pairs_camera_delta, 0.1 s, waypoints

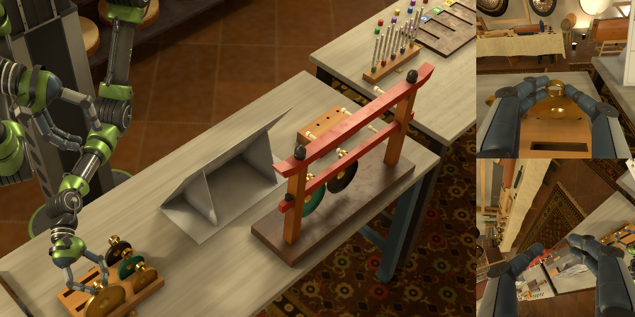R -290 -48 1254, 64 65 41, -77 51 39, 40, tips 0 -28 145, 12 28 147, -12 29 146. L -356 316 1682, 69 67 -27, -72 60 -36, 22, tips 0 20 145, 12 -18 146, -12 -19 146. Base. Camera 1587, 1 -69 -72

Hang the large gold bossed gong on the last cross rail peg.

R: rotation rx=+0.0 ry=-0.3 rz=+0.4 grip=+1 thumb thumb_x=+0 thumb_y=+0 thumb_z=+0 index index_x=+0 index_y=+0 index_z=+0 middle middle_x=+0 middle_y=+0 middle_z=+0 | L: position x=-1 y=-1 z=-3 rotation rx=+0.0 ry=+0.3 rz=-0.2 grip=-15 thumb thumb_x=+0 thumb_y=-15 thumb_z=-5 index index_x=+0 index_y=+12 index_z=-4 middle middle_x=+0 middle_y=+13 middle_z=-5 | base forward=+0 left=+0 turn_left=+0.0
